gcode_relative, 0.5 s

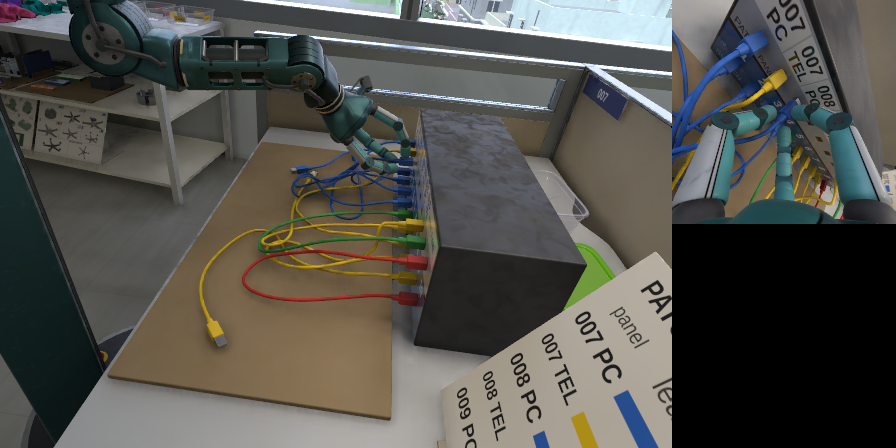R 480 -200 112, 59 -55 -59, -38 -83 40, 22, tips 0 -19 152, 17 10 153, -17 10 153. Base. Camera -40 -687 442, 52 64 -57, 81 -59 7

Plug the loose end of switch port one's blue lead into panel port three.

G91 G1 X0.1 Y-1.0 Z-1.0 A0.0 B0.0 C0.0 S10.3
M100 (thumb) 0.0 4.5 -0.8
M100 (index) -1.3 -1.3 -0.7
M100 (middle) 8.2 -5.4 0.0
